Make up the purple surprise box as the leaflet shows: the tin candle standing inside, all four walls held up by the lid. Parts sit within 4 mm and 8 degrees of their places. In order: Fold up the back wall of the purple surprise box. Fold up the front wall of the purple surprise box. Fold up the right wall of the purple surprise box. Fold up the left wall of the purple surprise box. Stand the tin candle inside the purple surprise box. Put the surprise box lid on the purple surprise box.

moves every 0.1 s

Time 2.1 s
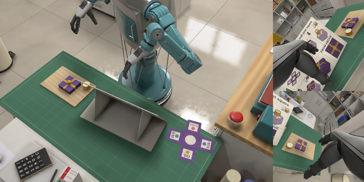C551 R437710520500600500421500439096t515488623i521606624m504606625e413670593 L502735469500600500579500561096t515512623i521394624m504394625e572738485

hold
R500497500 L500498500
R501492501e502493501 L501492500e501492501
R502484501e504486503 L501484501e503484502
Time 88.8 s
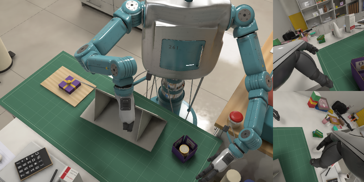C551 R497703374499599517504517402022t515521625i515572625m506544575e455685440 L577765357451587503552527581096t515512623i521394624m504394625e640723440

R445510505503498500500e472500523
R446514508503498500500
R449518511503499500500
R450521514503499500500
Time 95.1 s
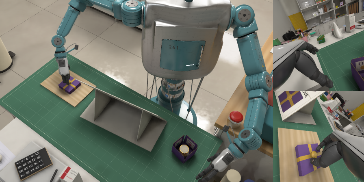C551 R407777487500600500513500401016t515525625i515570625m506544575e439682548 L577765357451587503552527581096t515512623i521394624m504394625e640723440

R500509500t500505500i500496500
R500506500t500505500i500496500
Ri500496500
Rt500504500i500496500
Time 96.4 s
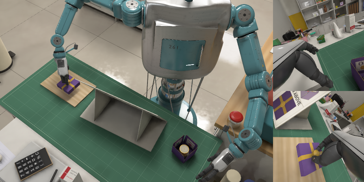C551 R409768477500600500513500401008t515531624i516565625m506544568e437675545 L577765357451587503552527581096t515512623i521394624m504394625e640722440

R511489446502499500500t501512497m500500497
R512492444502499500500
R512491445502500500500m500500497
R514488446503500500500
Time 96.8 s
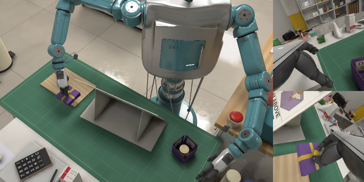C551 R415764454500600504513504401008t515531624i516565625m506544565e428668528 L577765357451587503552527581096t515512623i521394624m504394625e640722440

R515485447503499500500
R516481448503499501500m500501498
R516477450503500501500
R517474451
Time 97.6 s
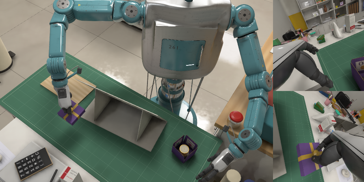C551 R431743414498599513515513402008t515531624i516565625m506545562e423674502 L577765357451587503552527581096t515512623i521394624m504394625e640722440

R523467459503500500500
R525466461503500500500
R528466463503500501500
R530467465502500501500
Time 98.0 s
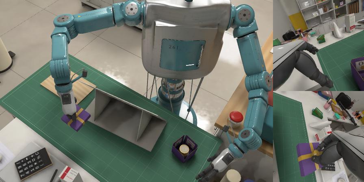C551 R442729398497598517515518403008t515531624i516565625m506545562e425684486 L577765357451587503552527581096t515512623i521394624m504394625e640722440

R532467466501502500500
R534468467501503500500
R537469469501503501500
R540471472501503501500
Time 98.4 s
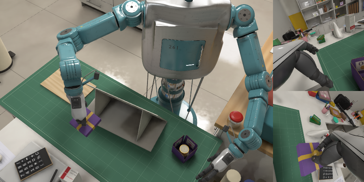C551 R457716385498598519511519402008t515531624i516565625m506545562e432687466 L577765357451587503552527581096t515512623i521394624m504394625e640722440

R543473474501503500500
R545476477502503500500
R548479479
R551483482501502500500
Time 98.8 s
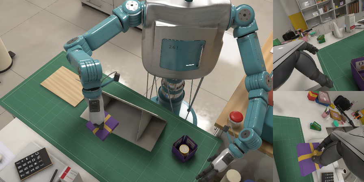C551 R476706376499598522507522403008t515531624i516565625m506545562e444684450 L577765357451587503552527581096t515512623i521394624m504394625e640722440

R553488485501503500500e530489470
R555493488501503500500
R556498491501503500500
R556504494501503500500
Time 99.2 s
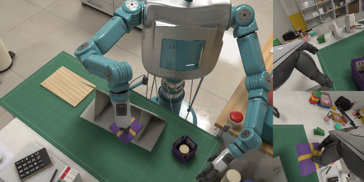C551 R499704372500597524503524403008t515531624i516565625m506545562e457681438 L577765357451587503552527581096t515512623i521394624m504394625e640722440

R555510497501503500500
R554515500501503500500
R553520502501503500500
R551525504501503500500
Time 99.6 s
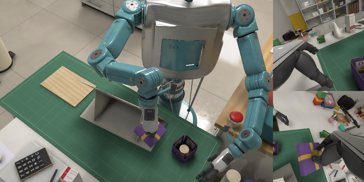C551 R522711372500597525498525403008t515531624i516565625m506545562e471684431 L577765357451587503552527581096t515512623i521394624m504394625e640722440

R549528506501503500500e529511491
R547531507501503500500e528512493
R544534508501503500500e528515495
R542537509e527519498
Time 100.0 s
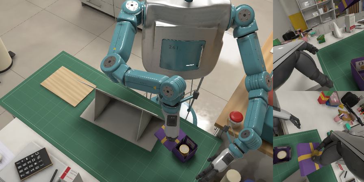C551 R539722375501596527494527404008t515531624i516565625m506545562e484689428 L577765357451587503552527581096t515512623i521394624m504394625e640723440

R539540509501502500500e527519500
R535543509501503500500
R532545509501503500500
R526545508501502499500
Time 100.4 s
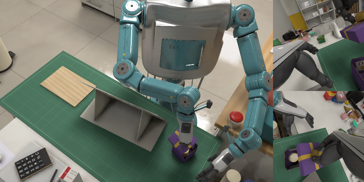C551 R556742380502596529491529405008t515531624i516565625m506545562e495698429 L577765357451587503552527581096t515512623i521394624m504394625e640722440

R520542507
R512535505500501500500
R506526503
R502515501
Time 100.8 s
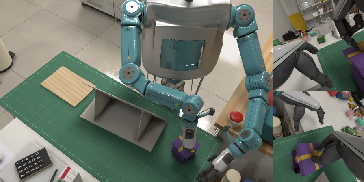C551 R560756382502596530489530405008t515531624i516565625m506545562e500705431 L577765357451587503552527581096t515512623i521394624m504394625e640722440

hold
hold
hold
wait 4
R500507501499500501500
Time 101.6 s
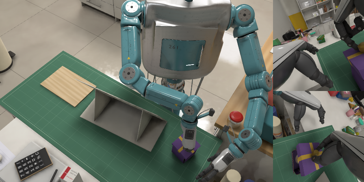C551 R560756382502596529489529405008t515531624i516565625m506545562e500705432 L577765357451587503552527581096t515512623i521394624m504394625e640722440

R501513501498500501500
R501513502
R501508503
R501504506
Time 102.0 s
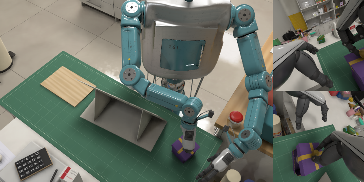C551 R561761383501596528489528404008t515531624i516565625m506545562e500708433 L577765357451587503552527581096t515512623i521394624m504394625e640722440

R502502508e497500500
R503500509
R503500509498500501500
R502503509492500501500
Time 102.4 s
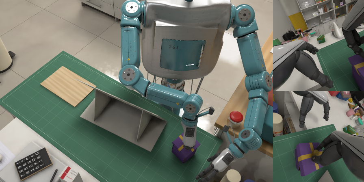C551 R562761386501597525489525404008t515531624i516565625m506545562e499708433 L577765357451587503552527581096t515512623i521394624m504394625e640722440

R501505509486500501500
R500506509483500502500
R500508508484500502500t502511497
R500509504488500501500
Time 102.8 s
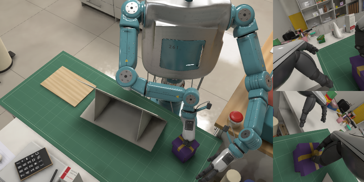C551 R562764389499600503489502401009t516531624i516565625m506545562e495713435 L577765357451587503552527581096t515512623i521394624m504394625e640722440

R500509500493500500500
R500509499
R500508499
R500505499
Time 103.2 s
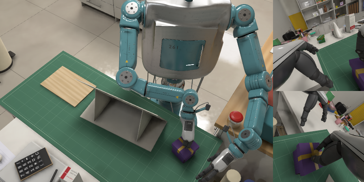C551 R562768388499600499489498401009t516531624i516565625m506545562e495715437 L577765357451587503552527581096t515512623i521394624m504394625e640722440

hold
R500502500
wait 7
R500500500
hold
hold
hold
Rt500511497
Rt500505499i500494499
R500501500t500499500i500501500
hold
Rt500499500i500502500
Rt500498500i500502500
Rt500497500i500503500
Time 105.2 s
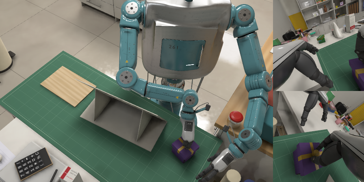C551 R562768388499600499489499401012t516529624i515567625m506545562e495715437 L577765357451587503552527581096t515512623i521394624m504394625e640722440

Rt500493500i500505500m500499505
Ri500503500m500498507
Rm500498508
R500500501m500500506
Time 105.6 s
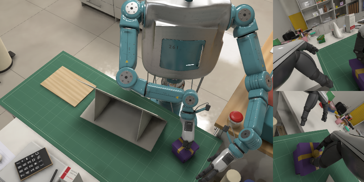C551 R562768388499600499489499401019t516523624i515571625m506543569e495715437 L577765357451587503552527581096t515512623i521394624m504394625e640722440

Rm500501505
R500499500m500500502
R500495500m500500502
R500488500
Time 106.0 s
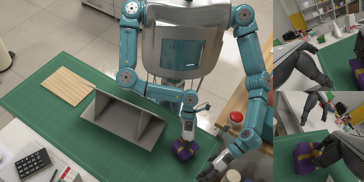C551 R562767389499600499489499401020t516522624i515571625m507543573e495715437 L577765357451587503552527581096t515512623i521394624m504394625e640722440

R502476502t500494500i500506500
R505461506t500488500i500512500
R511454511t500488500i500512500e507482490
R516454517e513481490
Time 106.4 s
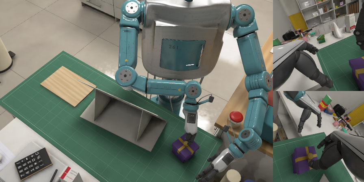C551 R564753391499600498489498401035t515513625i515582626m507543574e495710434 L577765357451587503552527581096t515512623i521394624m504394625e640722440

R515467515
R508485508
hold
hold
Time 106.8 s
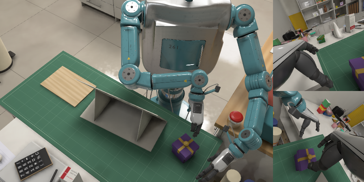C551 R568745395499600499489498401039t515509624i515584625m507543574e499707432 L577765357451587503552527581096t515512623i521394624m504394625e640722440

hold
hold
hold
R500500499
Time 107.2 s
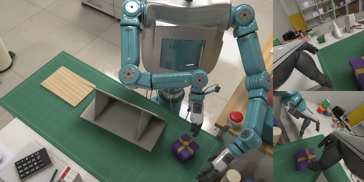C551 R568745395499600499489499401039t515509624i515584625m507543574e499707432 L577765357451587503552527581096t515512623i521394624m504394625e640722440

hold
R500500499
hold
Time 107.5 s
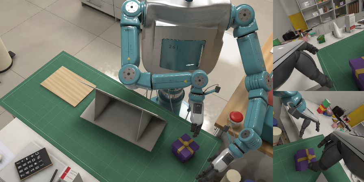C551 R568745395499600499489499401039t515509624i515584625m507543574e499707432 L577765357451587503552527581096t515512623i521394624m504394625e640722440

hold
hold
hold
hold
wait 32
done
